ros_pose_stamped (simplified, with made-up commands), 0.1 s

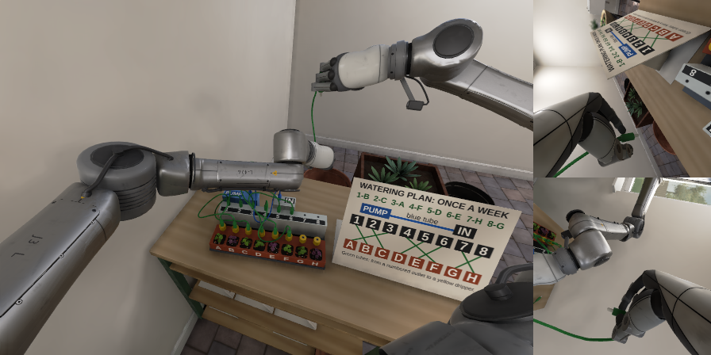R 598 -324 530, 91 13 -40, -12 99 5, 0, tips 18 40 121, 20 62 123, 7 49 67, -11 46 60. L 625 -361 263, 73 -22 -65, 37 92 11, 10, tips 15 -31 135, 16 -69 136, 7 -47 80, -11 -43 71. Base. Head -19 42. Camera 135 -31 714, 70 -24 -67, -32 -95 0
right_pose: {position: {x: 0.5980, y: -0.3237, z: 0.5302}, orientation: {x: -0.038, y: 0.837, z: 0.054, w: 0.544}}
right_gripper: {position: 0.0000}
right_thumb: {thumb_x: 0.0179, thumb_y: 0.0397, thumb_z: 0.1214}
right_index: {index_x: 0.0203, index_y: 0.0617, index_z: 0.1233}
right_middle: {middle_x: 0.0070, middle_y: 0.0489, middle_z: 0.0672}
right_ring: {ring_x: -0.0110, ring_y: 0.0464, ring_z: 0.0599}
left_pose: {position: {x: 0.6251, y: -0.3612, z: 0.2626}, orientation: {x: 0.196, y: 0.887, z: -0.032, w: 0.417}}
left_gripper: {position: 0.0104}
left_thumb: {thumb_x: 0.0154, thumb_y: -0.0313, thumb_z: 0.1345}
left_index: {index_x: 0.0163, index_y: -0.0692, index_z: 0.1360}
left_middle: {middle_x: 0.0071, middle_y: -0.0466, middle_z: 0.0801}
left_ring: {ring_x: -0.0107, ring_y: -0.0432, ring_z: 0.0709}
base: {forward: 0.0000, left: 0.0000, turn_left: 0.000}
head: {pan: -0.328, tilt: 0.732}

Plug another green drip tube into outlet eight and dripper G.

right_pose: {position: {x: 0.5980, y: -0.3236, z: 0.5303}, orientation: {x: -0.038, y: 0.837, z: 0.053, w: 0.544}}
right_thumb: {thumb_x: 0.0249, thumb_y: 0.0517, thumb_z: 0.1175}
right_index: {index_x: 0.0217, index_y: 0.0494, index_z: 0.1164}
right_middle: {middle_x: 0.0070, middle_y: 0.0492, middle_z: 0.0671}
right_ring: {ring_x: -0.0110, ring_y: 0.0463, ring_z: 0.0599}
left_gripper: {position: 0.0103}
left_thumb: {thumb_x: 0.0150, thumb_y: -0.0315, thumb_z: 0.1345}
left_index: {index_x: 0.0162, index_y: -0.0690, index_z: 0.1359}
left_middle: {middle_x: 0.0070, middle_y: -0.0465, middle_z: 0.0796}
left_ring: {ring_x: -0.0107, ring_y: -0.0432, ring_z: 0.0706}
head: {pan: -0.326, tilt: 0.732}
